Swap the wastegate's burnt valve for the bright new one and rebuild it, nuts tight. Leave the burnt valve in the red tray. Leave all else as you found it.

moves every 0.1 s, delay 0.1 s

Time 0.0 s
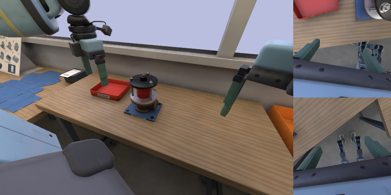C535 R549541284499600500569501428110e587504219 L455548345500600500570500429110e387512314

hold
B500498494
B500493479
B500488463
B501485457
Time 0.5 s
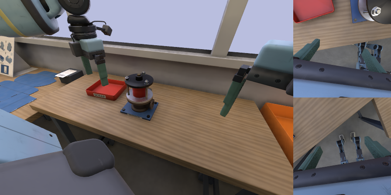C535 R549541284500600500569500428110e587504219 L455548345500600500570500429110e388512314

B501487463
B500493480
hold
hold
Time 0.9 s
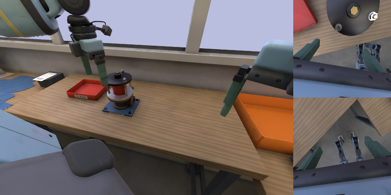C535 R549541284499600500569501428110e587504219 L455548345500600500570500429110e387512315

hold
hold
hold
hold
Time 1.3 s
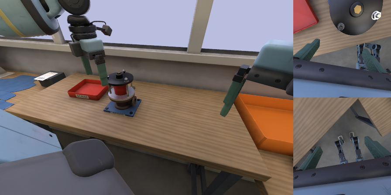C535 R549541284499600500569501428110e587504219 L455548345500600500570500429110e387512315

hold
hold
L504491501500524500490
L508481502500549500467
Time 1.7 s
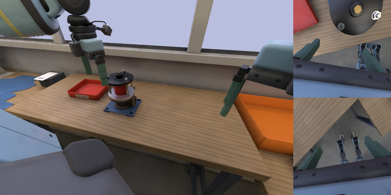C535 R549541284499600500569501428110e587504219 L456547345500600500559500419104e388512315

L514479503500557500500
L520481505500557500465
L525484506500557500500
L528488507500557500469
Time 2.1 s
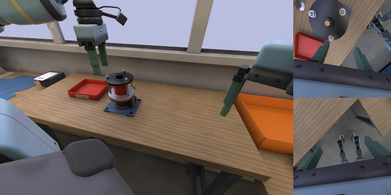C535 R549541284499600500569501428110e587504219 L464538347500600500476500403054e396506320

L529493507500557500500
L529497507500557499484
L526502507500557499500
L522506506501557500500
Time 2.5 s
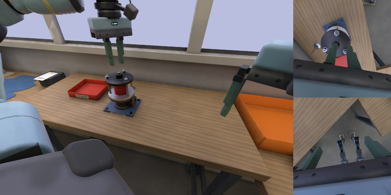C535 R549541284499600500569501428110e587504219 L476536350500600499410499456025e407502324

L515511504501557499500
L508512502500553499500
L503508501500533500500
hold
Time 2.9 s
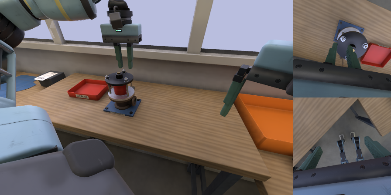C535 R549541284499600500569501428110e587504219 L481541352500600500403500525025e410505328

L500500500500502500500
hold
hold
L498504498500499500497
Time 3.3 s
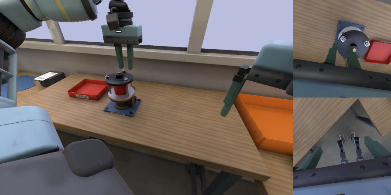C535 R549541284499600500569501428110e587504219 L481541352500600500404500527025e410505328

L496508495
L497512497
L499516499
L500518500
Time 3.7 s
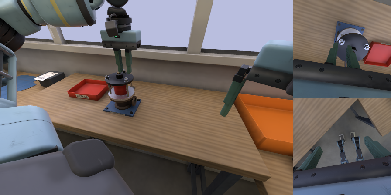C535 R549541284499600500569501428110e587504219 L480546350500600500404500527022e408508329

L500518500
L500513500
L500508500500500500478
L500504500
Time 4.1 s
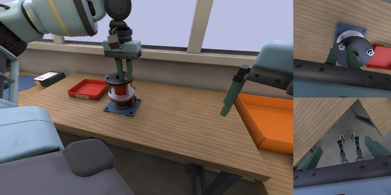C535 R549541284499600500569501428110e587504219 L480552350500600500404500527014e407510329

hold
hold
L499501501500496500500
L499501501500475500500
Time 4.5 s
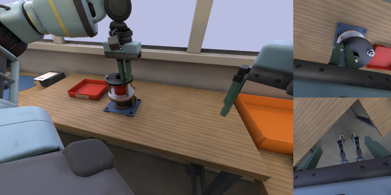C535 R549541284499600500569501428110e587504219 L480552350500600500403500525012e407510329

L500501501500452500500
L500501501500442500500
L500501501500441500500
L500501501500441501500
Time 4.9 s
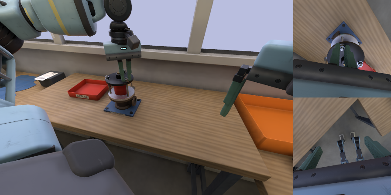C535 R549541284499600500569501428110e587504219 L480552350500600500415500448012e407507328

L500501501500441500500
L500501501500441500500
L500501501500441500500
L500501501500441500500
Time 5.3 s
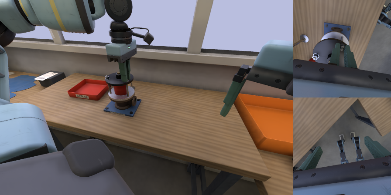C535 R549541284499600500569501428110e587504219 L480552350500600500488500401012e408501324

L500501501500441500500
L500501501500441500500e505481487
L500501501500441500500
L500501501500441500500
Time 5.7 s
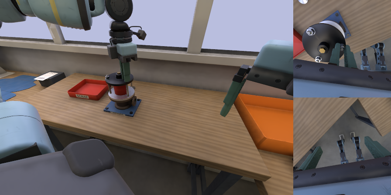C535 R549541284499600500569501428110e587504219 L480552350500600500570500429012e410494319

L500501501500441500500
L501501501500441500500
L501501501500442501500e515476481
L501501501500446501500
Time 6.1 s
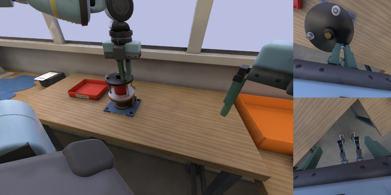C535 R549541284499600500569501428110e587504219 L480552350500600499599500510012e415485312

L501501501501450500500
L501501501501451500500e507491492
L500501501501451500500e501498499
L501501501500451500500e499501500
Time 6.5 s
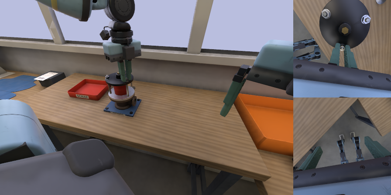C535 R549541284499600500569501428110e587504219 L480552350499600500565500576012e418480308

L501501501500451499500e501500499
L501501501501452499500e502497497
L501501501501464500500e501498499
L501501501500478500510e498502503
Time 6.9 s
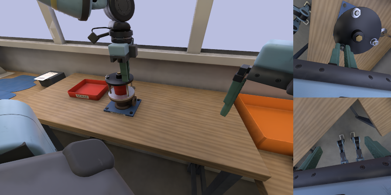C535 R549541284499600500569501428110e587504219 L480552350500600500503500600012e419479307

L501501501500489500500
L500500500
hold
hold
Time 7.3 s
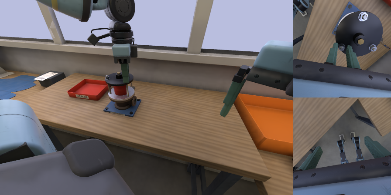C535 R549541284499600500569501428110e587504219 L480552350500600500493500600022e418480308

hold
L500500500500523500500e481526522
L500500500500546500500e473539533
L498501502499554500500
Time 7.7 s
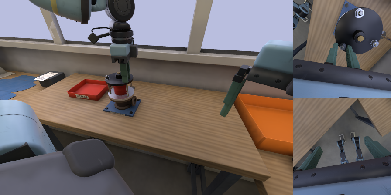C535 R549541284499600500569501428110e587504219 L480552350500600500527500596022e412488315

L499500501500557500500
L501500499500558500500
L500500499500558501500
L499500500500556500500
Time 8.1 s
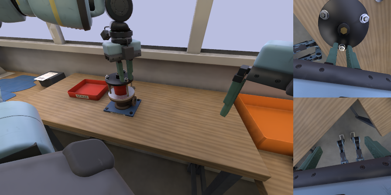C535 R549541284499600500569501428110e587504219 L480552350500600500592500540022e409497322

L500501500499553500500e498511507
L500501500500553501500
L500500500500556500500
L500500500500558500500
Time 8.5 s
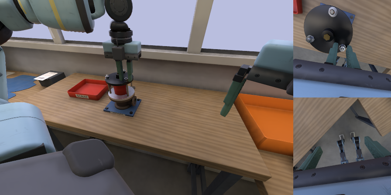C535 R549540284499600500569501428110e587504219 L480552350500600500591500459022e407503325

L500500500500558500500
L500500500500559500500
L500500500500559500500
L500500500500558501500
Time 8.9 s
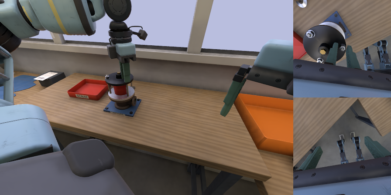C535 R549540284499600500569501428110e587504219 L480552350500600500525500403022e407508328

L500500500500559501500
L500500500500559500500
L500500500500559500500
L500500500500559500500
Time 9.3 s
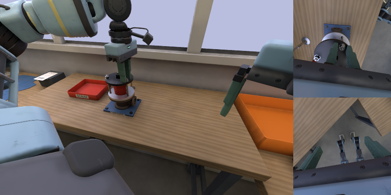C535 R549540284499600500569501428110e587504219 L480552350500600500440500420022e407511330

L500501500499558500500
L500500500500558500500
L500500500500559500500
L500500500500557500500
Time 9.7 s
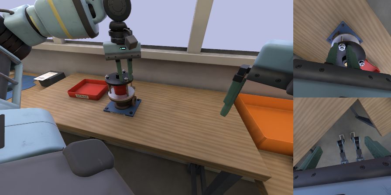C535 R549540284499600500569501428110e587504219 L480552350500600500400500497022e407513331

L500500500500552500500
L500500500500538500478
L500501500500518500500
L500500500500491500500
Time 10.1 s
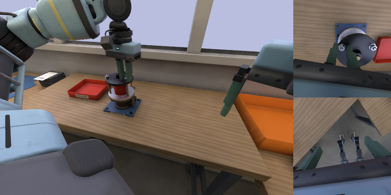C535 R549540284499600500569501428110e587504219 L480552350500600500414500551013e407514332

L499500500500463500500e500500500
L499500500500446500500
L499500500500442500500
L499500500500441500500
